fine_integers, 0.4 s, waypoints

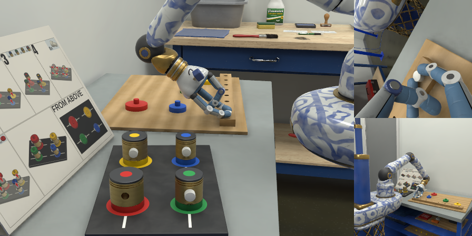R 382 -72 50, -81 0 -58, 58 0 -81, 25, tips 0 29 102, 15 8 148, -14 7 147. Base. Camera 313 980 399, 18 -92 -34, -98 -19 0
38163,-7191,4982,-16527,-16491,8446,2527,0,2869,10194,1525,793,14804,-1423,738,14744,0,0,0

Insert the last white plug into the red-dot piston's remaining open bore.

38204,-7180,6179,-16525,-16491,8446,1003,0,2869,10189,960,771,14621,-794,664,14507,-1,25,0
